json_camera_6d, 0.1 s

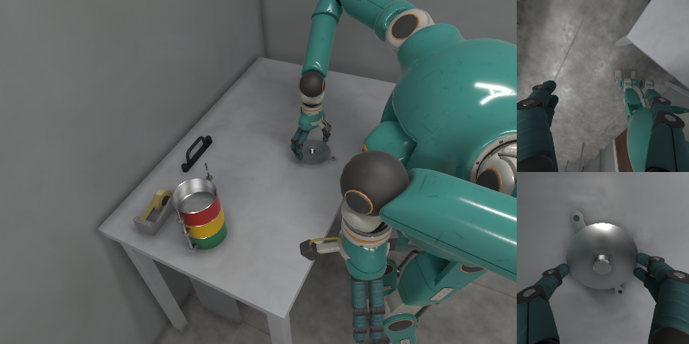R 173 -85 1261, 10 69 72, -82 46 -33, 95, tips 0 -58 146, 12 55 147, -12 53 147. L 149 173 596, 10 69 72, -4 -72 69, 126, tips 0 75 145, 12 -74 147, -12 -74 147. Base. Camera 903, -10 -69 -72
{"right": {"position": [0.173, -0.085, 1.261], "rotation": [0.559, 0.562, -0.610, -0.823, 0.462, -0.329], "gripper": 0.095, "thumb": [0.000, -0.058, 0.146], "index": [0.012, 0.055, 0.147], "middle": [-0.012, 0.053, 0.147]}, "left": {"position": [0.149, 0.173, 0.596], "rotation": [-0.994, 0.099, 0.041, -0.043, -0.722, 0.691], "gripper": 0.126, "thumb": [0.000, 0.075, 0.145], "index": [0.012, -0.074, 0.147], "middle": [-0.012, -0.074, 0.147]}, "base": [0.000, 0.000, 0.000]}

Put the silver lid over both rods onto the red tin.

{"right": {"position": [0.173, -0.083, 1.263], "rotation": [0.559, 0.562, -0.610, -0.824, 0.461, -0.330], "gripper": 0.079, "thumb": [0.000, -0.051, 0.146], "index": [0.012, 0.044, 0.147], "middle": [-0.012, 0.042, 0.147]}, "left": {"position": [0.149, 0.173, 0.596], "rotation": [-0.994, 0.099, 0.041, -0.043, -0.722, 0.691], "gripper": 0.126, "thumb": [0.000, 0.075, 0.145], "index": [0.012, -0.074, 0.147], "middle": [-0.012, -0.074, 0.147]}, "base": [0.000, 0.000, 0.000]}
